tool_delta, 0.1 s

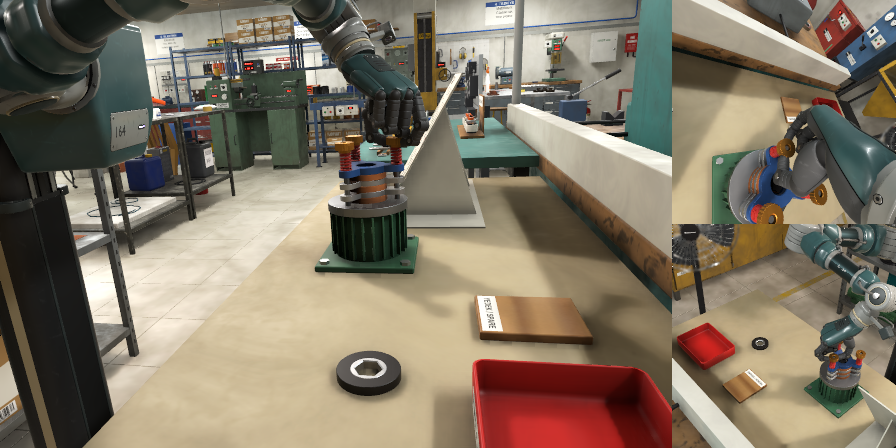R 79 99 706, 0 100 0, 67 1 -74, 9, tips 14 30 107, 18 64 107, 6 45 62, -10 43 56, -22 41 51. Base. Camera 264, -2 28 96, 100 7 0

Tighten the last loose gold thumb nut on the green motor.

R501502499499500513491t508524486i505479488m500500500r500500500l500500500 B500500500
